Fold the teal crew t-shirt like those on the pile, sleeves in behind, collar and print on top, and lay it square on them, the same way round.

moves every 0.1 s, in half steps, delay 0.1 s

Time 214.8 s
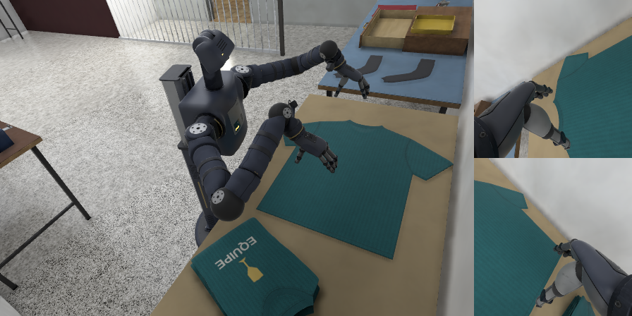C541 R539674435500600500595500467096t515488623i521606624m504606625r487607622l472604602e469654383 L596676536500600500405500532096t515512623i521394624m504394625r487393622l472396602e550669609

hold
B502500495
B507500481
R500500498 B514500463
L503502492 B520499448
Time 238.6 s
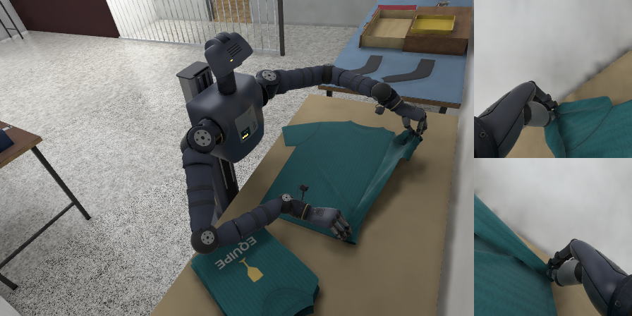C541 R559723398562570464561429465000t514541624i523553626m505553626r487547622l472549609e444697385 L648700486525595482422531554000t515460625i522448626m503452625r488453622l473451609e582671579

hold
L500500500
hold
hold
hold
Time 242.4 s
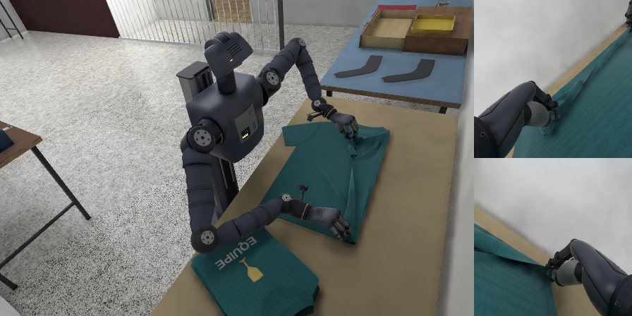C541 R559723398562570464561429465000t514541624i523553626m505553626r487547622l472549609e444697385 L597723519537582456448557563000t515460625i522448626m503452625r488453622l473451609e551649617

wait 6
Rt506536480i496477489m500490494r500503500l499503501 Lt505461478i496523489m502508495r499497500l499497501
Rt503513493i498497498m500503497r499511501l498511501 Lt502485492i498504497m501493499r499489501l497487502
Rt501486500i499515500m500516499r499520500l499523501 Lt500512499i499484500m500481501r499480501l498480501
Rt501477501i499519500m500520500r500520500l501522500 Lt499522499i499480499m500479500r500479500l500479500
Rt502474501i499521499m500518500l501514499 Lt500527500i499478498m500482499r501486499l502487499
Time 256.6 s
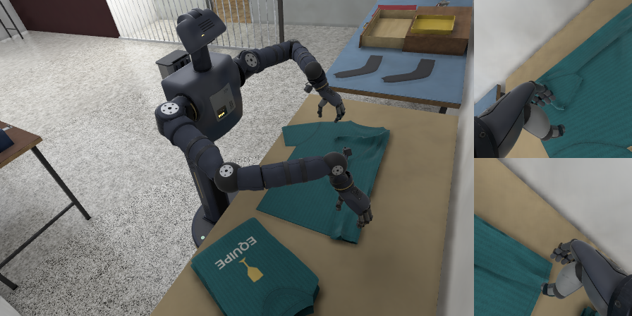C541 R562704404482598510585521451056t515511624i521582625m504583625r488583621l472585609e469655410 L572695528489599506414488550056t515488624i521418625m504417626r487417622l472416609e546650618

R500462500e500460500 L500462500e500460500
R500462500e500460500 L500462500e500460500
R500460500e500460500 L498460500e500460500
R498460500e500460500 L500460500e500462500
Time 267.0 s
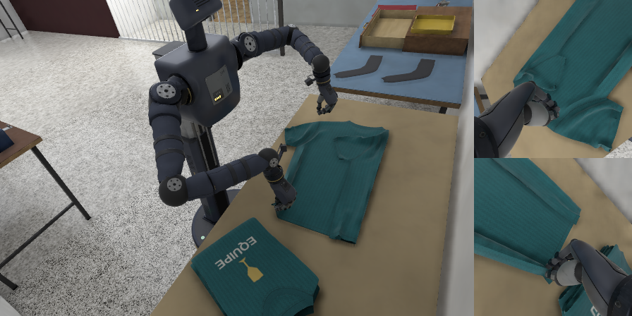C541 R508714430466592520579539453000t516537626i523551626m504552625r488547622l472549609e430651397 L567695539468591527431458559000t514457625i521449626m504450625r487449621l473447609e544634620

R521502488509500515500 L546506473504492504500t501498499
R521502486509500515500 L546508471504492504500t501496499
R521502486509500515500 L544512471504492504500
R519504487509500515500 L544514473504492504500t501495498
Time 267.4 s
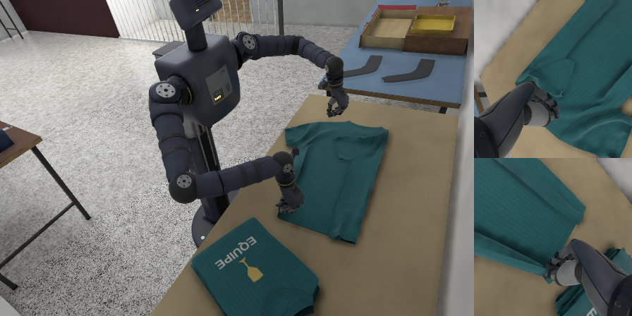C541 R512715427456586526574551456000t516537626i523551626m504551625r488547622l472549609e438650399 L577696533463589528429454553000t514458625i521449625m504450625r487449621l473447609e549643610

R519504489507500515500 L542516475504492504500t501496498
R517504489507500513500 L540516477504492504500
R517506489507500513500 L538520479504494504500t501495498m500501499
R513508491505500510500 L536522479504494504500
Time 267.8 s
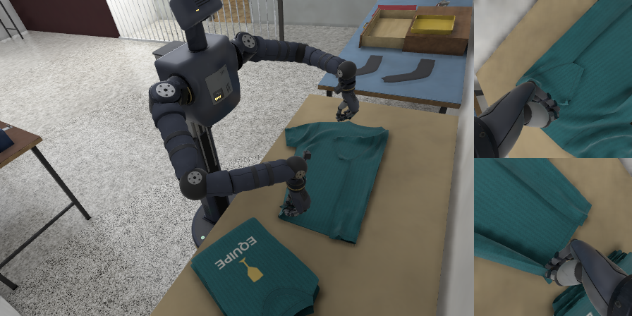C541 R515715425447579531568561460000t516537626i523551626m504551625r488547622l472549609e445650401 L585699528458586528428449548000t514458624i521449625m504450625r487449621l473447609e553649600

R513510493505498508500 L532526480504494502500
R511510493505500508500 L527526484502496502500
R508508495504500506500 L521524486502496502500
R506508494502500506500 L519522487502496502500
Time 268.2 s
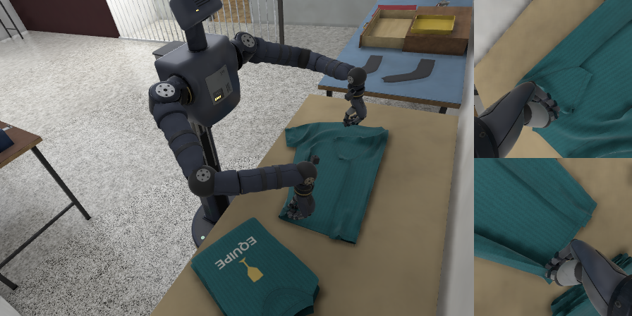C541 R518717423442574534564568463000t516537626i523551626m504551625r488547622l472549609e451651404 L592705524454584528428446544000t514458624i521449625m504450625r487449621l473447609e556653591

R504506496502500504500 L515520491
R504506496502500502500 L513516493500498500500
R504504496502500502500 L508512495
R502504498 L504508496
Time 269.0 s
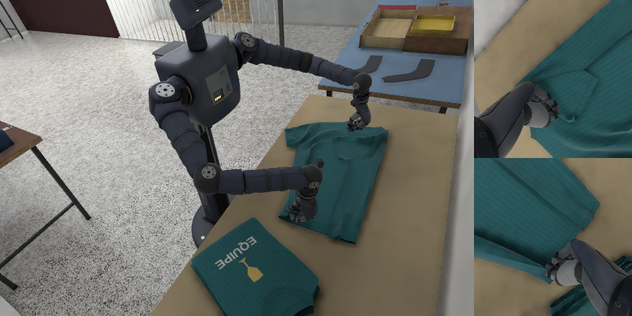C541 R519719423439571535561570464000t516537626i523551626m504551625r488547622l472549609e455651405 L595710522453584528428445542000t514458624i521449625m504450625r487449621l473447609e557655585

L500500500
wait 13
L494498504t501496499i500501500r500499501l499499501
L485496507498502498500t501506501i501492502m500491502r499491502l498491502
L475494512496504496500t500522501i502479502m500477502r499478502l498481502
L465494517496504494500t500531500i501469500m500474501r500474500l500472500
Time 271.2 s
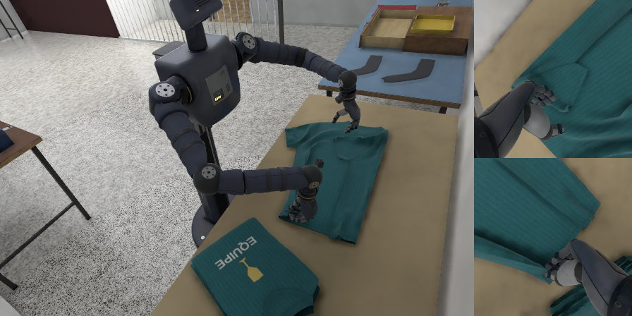C541 R519719423439571536561570464000t516537626i523551626m504551625r488547622l472549609e455651405 L587708526460588527426452547053t514488625i522419626m504421626r487420622l472418610e552653599

L437498531491508487500t501500500i499500500
L437500531489508487500
L437504533489508487500
L437508533489508487500
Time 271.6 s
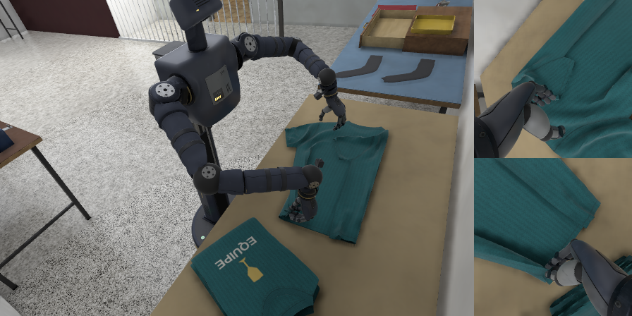C541 R519719423439571536561570464000t516537626i523551626m504551625r488547622l472549609e455651405 L572708534472594522425465556059t515490624i521416626m504417626r487416621l472414609e545644614

L439512534489508487500
L439514532489508487500
L439518532489508487500
L439520532489506487500
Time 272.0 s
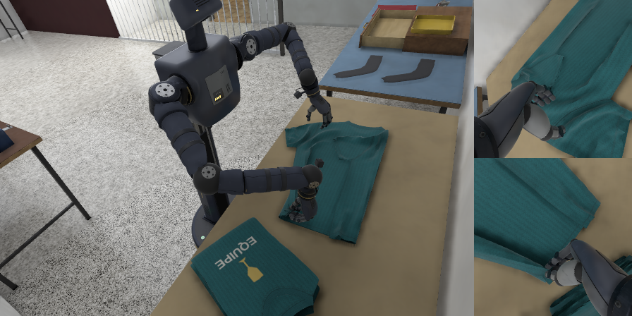C541 R519719423439571536561570464000t516537626i523551626m504551625r488547622l472549609e455651405 L560710541484597515425478563058t515490624i521417626m504417626r487416621l472414609e540629624

L439520532489504489500
L439520532489502489500
L443524532491500489500
L448526528491500489500
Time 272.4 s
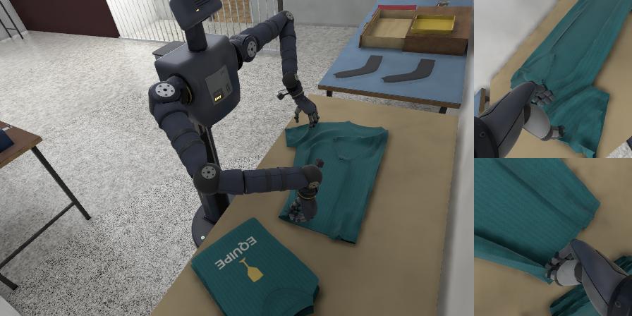C541 R519719423439571536561570464000t516537626i523551626m504551625r488547622l472549609e455651405 L547715547493599507426490567058t515490624i521417626m504417626r487416621l472414609e538618627

L456524523493500491500
L465520517492500493500
L475514512
L483510509498502498500
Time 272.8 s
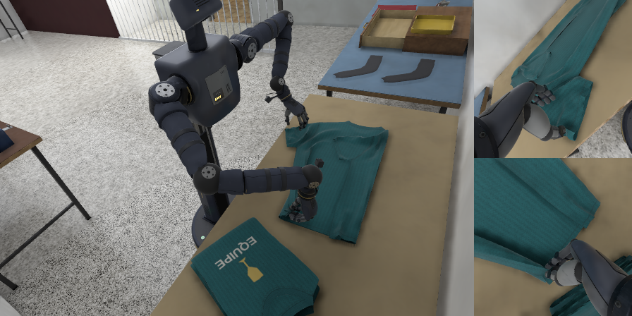C541 R519719423439571536561570464000t516537626i523551626m504551625r488547622l472549609e455651405 L537720552499600501426499567058t515490624i521417626m504417626r487416621l472414609e537619627

L492504503
hold
L500500500
hold
hold
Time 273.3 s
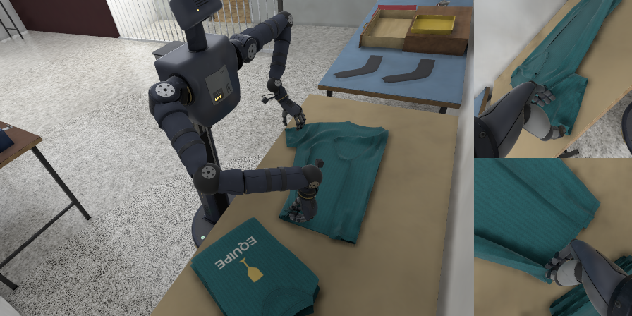C541 R519719423439571535561570464000t516537626i523551626m504551625r488547622l472549609e455651405 L535721553500600500426500568058t515490624i521417626m504417626r487416621l472414609e537620627

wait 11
L500504500
L498508498
L498512496
L498516496
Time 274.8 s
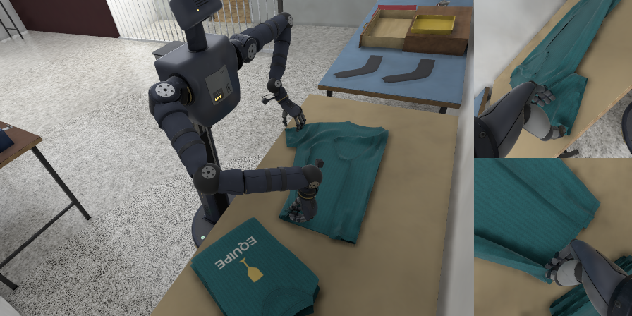C541 R519719423439571535561570464000t516537626i523551626m504551625r488547622l472549609e455651405 L535722553500600500426500568058t515490624i521417626m504417626r487416621l472414609e537621628

L498518498
L498518498
L498518498
L500518500
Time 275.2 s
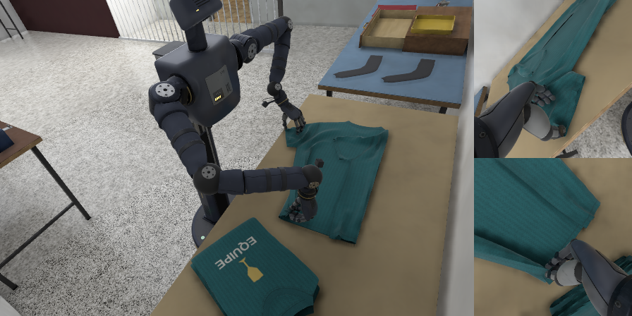C541 R519719423439571535561570464000t516537626i523551626m504551625r488547622l472549609e455651405 L535726553500600500426500568058t515490624i521417626m504417626r487416621l472414609e537625628

L500514500
L500510500
hold
Lm500499500
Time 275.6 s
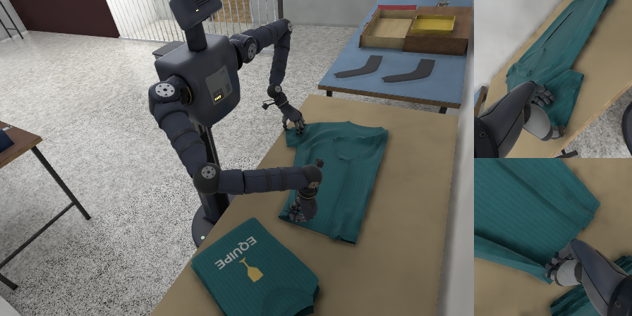C541 R519719423439571535561570464000t516537626i523551626m504551625r488547622l472549609e455651405 L535728552501600500426501568058t515490624i521417626m504417625r487416621l472414609e536628628

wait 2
Lt500499500i501500499
Lt500497500i500502499m500502500r500503500l500502500
L502504500t500495500i500505500m500505500r500505500l500504500
L504504498i500506500r500505500
L504504496t500495500m500505500r500505500l500504500
L504504496t500496500i500505500m500504500r500505500l500504500
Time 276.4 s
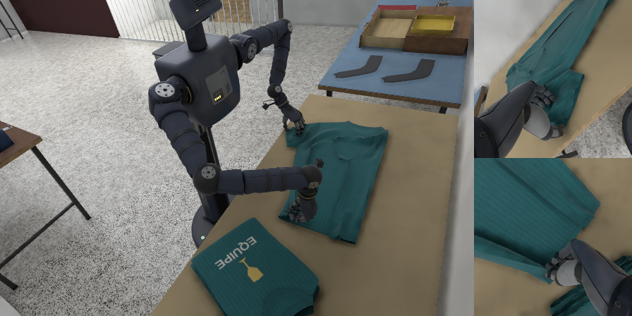C541 R519719423439571536561570464000t516537626i523551626m504551625r488547622l472549609e455651405 L535729552501600500426501568054t515488624i521419625m504419625r487419621l472417610e536628628

L504504496t500496500i500505500m500504500r500505500l500504500
L504504496t500496500m500504500r500505500l500504500
L504504496t500495500i500504500m500504500r500505500l500504500
L504504496i500504500m500504500r500505500l500504500
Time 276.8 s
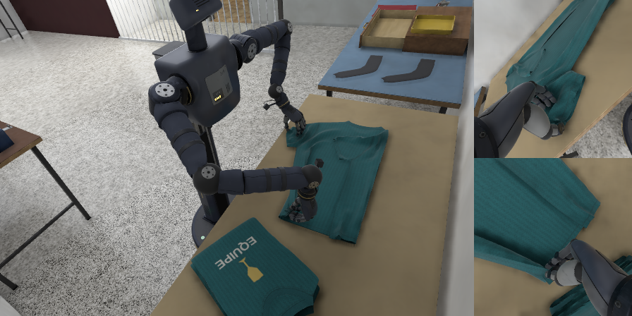C541 R519719423439571535561570464000t516537626i523551626m504551625r488547622l472549609e455651405 L536729551501600500426500568044t515484624i521425625m504425625r487426621l472423609e536629627

L504504496t500495500i500504501m500504501r500505500l500504500
L504504496t500495500i500504501m500504501r500505500l500504500
L504504496t500495500i500504500m500504500r500505500l500505500
L504504496t500495500i500506500m500505500r500505500l500505500
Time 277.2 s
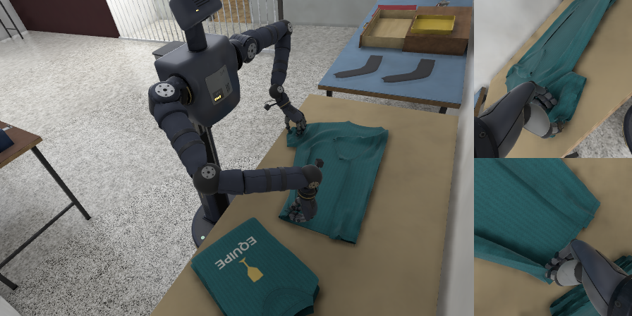C541 R519719423439571535561570464000t516537626i523551626m504551625r488547622l472549609e455651405 L537728550501600500426501568037t515481625i521429625m504430625r487432621l472427609e536629627

L504504496t500494500i500506500m500505500r500505500l500505500
L504504498t500494500m500504500r500505500l500506500
L504504498t501493500i500506500m500505500r500505500l500506500
L504504496t501493499i500506499m500505500r500505500l500506500
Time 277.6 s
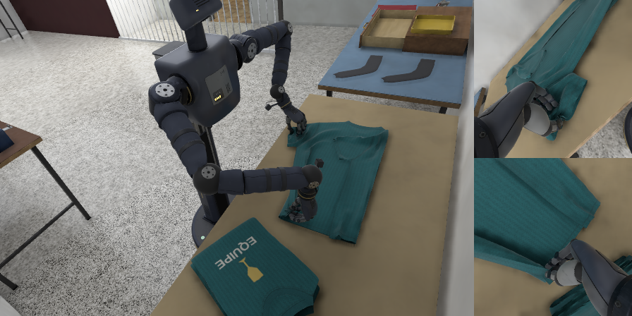C541 R519719423439571535561570464000t516537626i523551626m504551625r488547622l472549609e455651405 L538728549501600500426501568025t514476625i521436626m504436625r487439621l472434610e536630627

L504504496t501492499i500506499m500505500r500505500l501506500
L504504496t501493499i500506500m500505500r500505500l501506500
Lt501493500m500505500r500505500l500506500
L502504498t501498500i500505500m500505500r500505500l500506500
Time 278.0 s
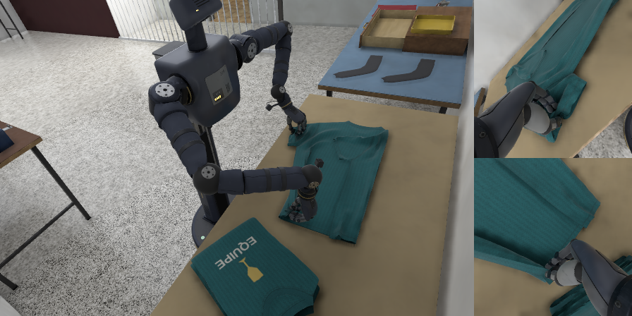C541 R519719423439571535561570464000t516537626i523551626m504551625r488547622l472549609e455651405 L539728549500600500426500568015t514472625i521442625m504442625r487445622l473442610e536630627

Li500506499m500505500r500505500l500506500
Lt501499499i500507499m500505500r500505500l500506499
Lm500505500
Li500505499m500505500
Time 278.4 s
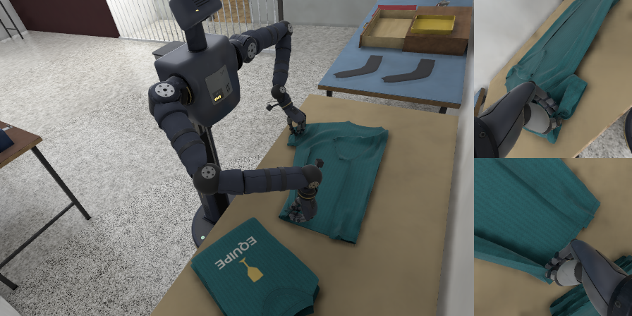C541 R519719423439571535561570464000t516537626i523551626m504551625r488547622l472549609e455651405 L539728548500600500426500568009t514472625i521447626m504448625r487451622l472449610e536630627

Lt501491498i500503499m500501499
Lt503473492i499511495m501504497
Lt505459482i498518490m501508494
Lt507456477i497521488m501510494
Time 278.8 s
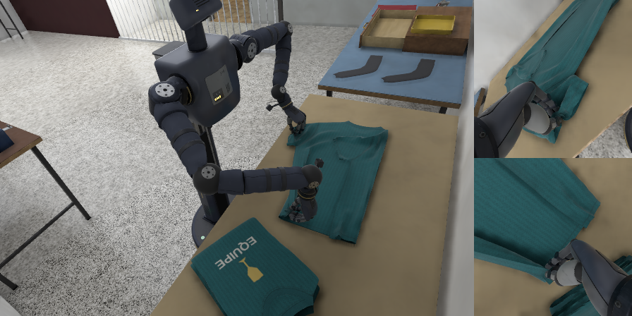C541 R519719423439571536561570464000t516537626i523551626m504551625r488547622l472549609e455651405 L539729549500600500426500568002t514469624i521451625m504451624r487453622l472451609e536631627

Li497522488
Lt507458477i497523488m501511495
Lt507457477i497524488
Lt507457476m501512494
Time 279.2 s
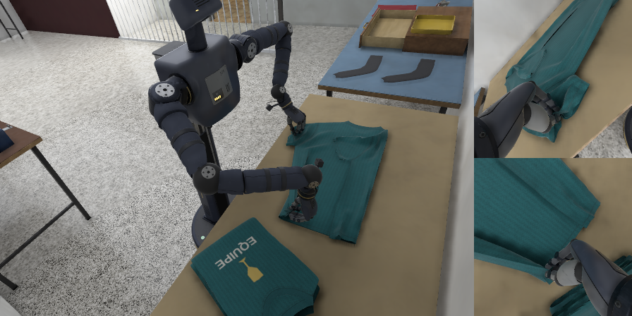C541 R519719423439571535561570464000t516537626i523551626m504551625r488547622l472549609e455651405 L539729549500600500426500567000t514466624i521451625m504451624r487453622l472451609e536630627

Lt507456476i497524487m500513493
Li497525487
hold
L502500498i497525486m500513493
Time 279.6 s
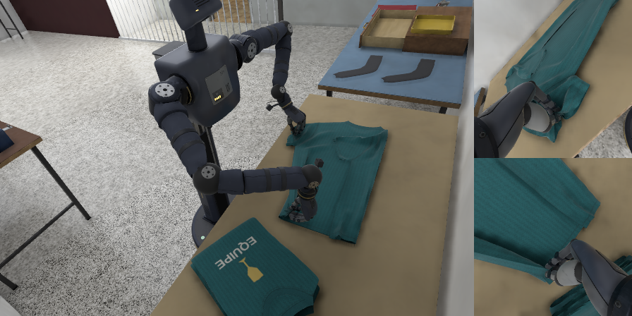C541 R519719423439571535561570464000t516537626i523551626m504551625r488547622l472549609e455651405 L539728549500600500426500567000t514466624i521451625m505452625r487453622l472451609e536630627

L502492498502500502500t507455475m500513493
L504482498504500506500
L506472498507502509500
L508464497509502509500
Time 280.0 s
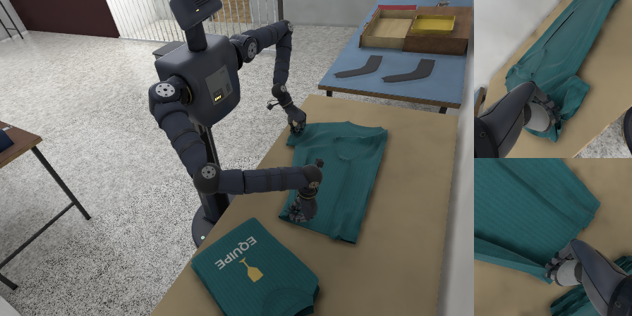C541 R519719423439571535561570464000t516537626i523551626m504551625r488547622l472549609e455651405 L539727549498600502426497567000t514466624i521451625m505452625r487453622l472451609e537629627

L512458495509502509500
L517456493509502511500
L519454489509502511500m501512493
L523452484509502511500
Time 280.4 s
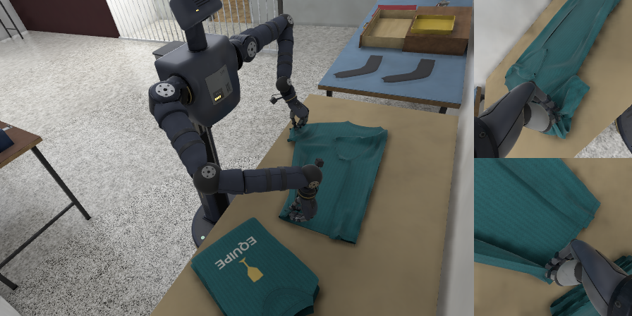C541 R519719423439571535561570464000t516537626i523551626m504551625r488547622l472549609e455651405 L541720550491599510427487567000t514465624i521452625m505454625r487453622l472451609e538622627

L528450480509504511500t507456475
L532448476509504511500t508455475
L534448478511502509500
L536456479507502509500
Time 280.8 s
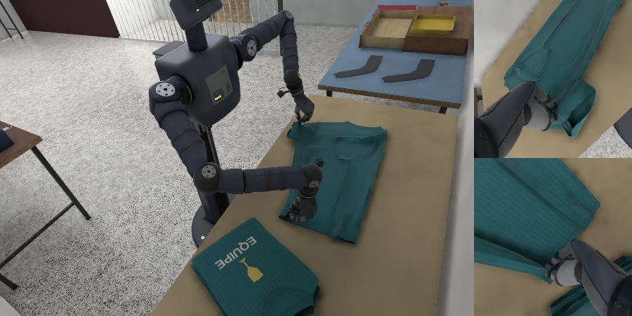C541 R519719423439571535561570464000t516537626i523551626m504551625r488547622l472549609e455651405 L545711548482597518430475567000t512460623i521453625m504456624r487453622l472451609e538619627

L540454477506500506500
L540452473504500504500
L540452469502498502500
L536456471500498500500t509462477
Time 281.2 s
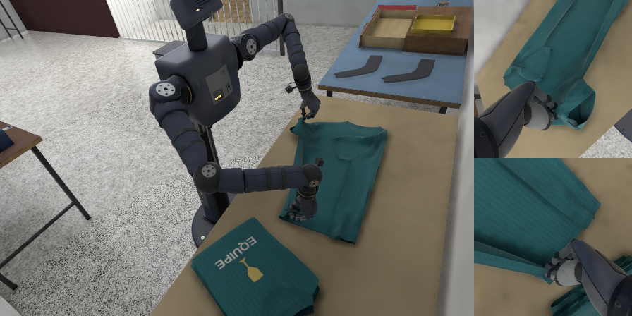C541 R519718423439571535561570464000t516537626i523551626m504551625r488547622l472549609e455651405 L550706547475594524432465565000t511459623i521453625m504455625r487453622l472451609e539622626

L532460474500498498500
Lt508468480
hold
R502498504
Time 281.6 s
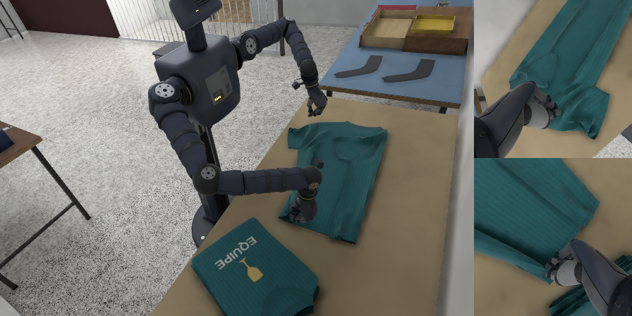C541 R519719422439571536561570464000t516537626i523551626m504551625r488547622l472549609e454651405 L556700543474593525432464564000t512453621i521456623m503453625r487453622l472451609e540625624

L500500502t507474485i498513492m502507494r500496500l500496500
hold
Lt508470480i498516490m501509493
Lt506475485i499514493m499509495
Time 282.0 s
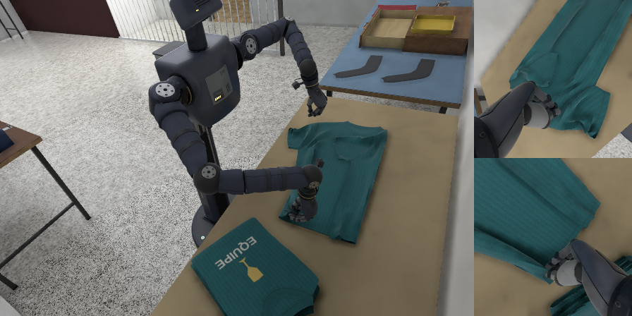C541 R519719423439571536561570464000t516537626i523551626m504551625r488547622l472549609e455651405 L556700543474593525432464564000t513452621i521455623m505450625r487450622l472449609e540625625

L500500500t504483490i500509496m499507497
Lt503491494i501505498m500504498
Lt502500499i501500501m501501500
R498500498 Lt499511503i499493503m501499501
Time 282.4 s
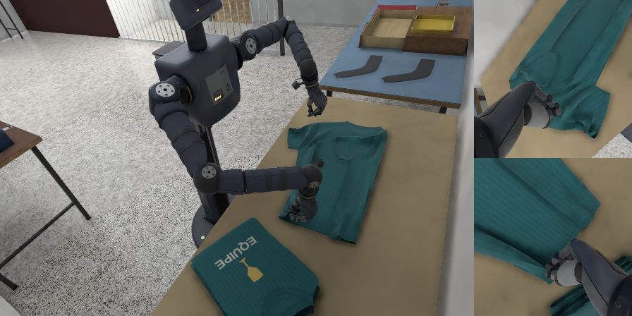C541 R519719423439571535561570464000t516537626i523551626m504551625r488547622l472549609e455651405 L556700543474593525432464564000t514448618i524457623m502450625r487449622l472447609e540625625

Lt499511503
Lt499510503i501496502
Lt498509502
Lt498509502i502496501m500499500
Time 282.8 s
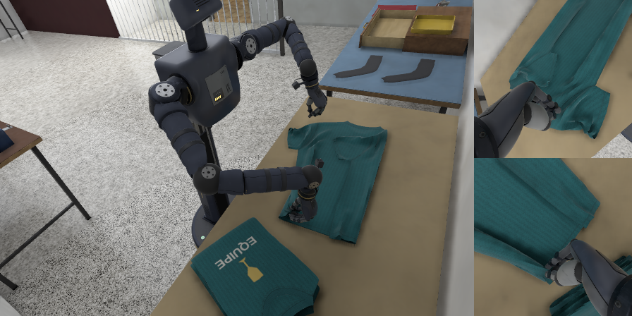C541 R519719422439571535561570464000t516537626i523551626m504551625r488547622l472549609e455651405 L556700543474593525432464564000t514452619i523453625m503450626r487449622l472447609e540625625

Lm500499500
Rt504538481i496480491m501490495 L500502500t497512503i502491503m500496501r500497501l500497501
Rt506547473i496475487m501487493 L498504500t497523504i504480504m499487502r500490501l498487503
R500498502t506547472i496474487 L496508500498500498500t497536504i504466505m498470502r500472501l499477502
R498498502i496474486 L494510500t500531501i501469502m500472500r500469499l501471499
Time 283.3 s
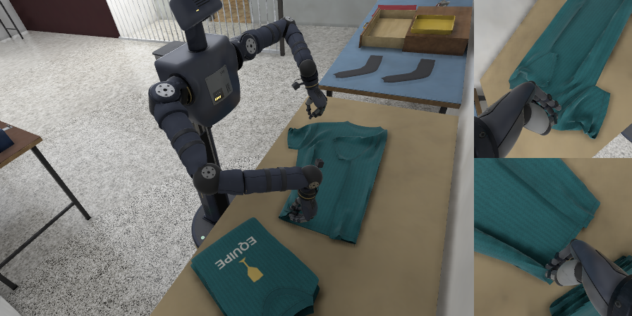C541 R519719422439571536561570464000t515538626i522551626m504551625r488547622l472549609e455651405 L556701543475594524432465564010t511468621i526443628m503443626r487443623l471439611e540626625

R498498502 L494514502496500498500t501520500i500477500m501482499r500478499l502479498
R498500502498500498500t507548471i497473486 L492518501494500496500t502508500i498488498m502490499l502488498
R498500504 L488522501496500494500t502502501i497493497
R496498504498500498500 L486522501494500494500i497493497
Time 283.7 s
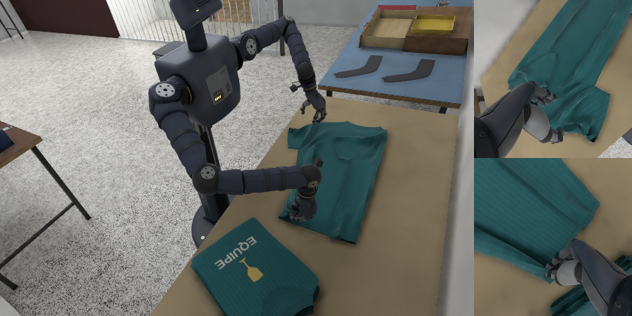C541 R519719423440572535562569464000t515538626i521552626m504552625r488547622l472549609e454651405 L554704543477595522431469565059t512493622i525419629m504417626r487416622l472414609e540625625

R496498504 L486524503494500494500t501499501i498496497
R496498504500500498500 L484522505494500494500i499499499
R496498504498500498500 L480520504493500491500i499501499
R496498502498500498500 L479518506493500491500t501499500
